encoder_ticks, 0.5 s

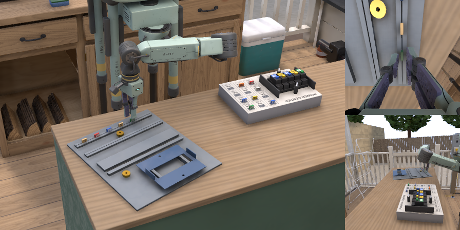R joints -32 109 72 127 64 92 -24, 508 -212 915, 0 0 -100, -97 -26 0, 14. Torso joints 587. Base. Camera 2031 -745 2005, -75 34 -56, 41 91 2
1688,3290,2871,3491,2780,3094,1778,14,587,0,0,2048

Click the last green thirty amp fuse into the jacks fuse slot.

1685,3284,2883,3497,2792,3084,1774,14,587,0,0,2048
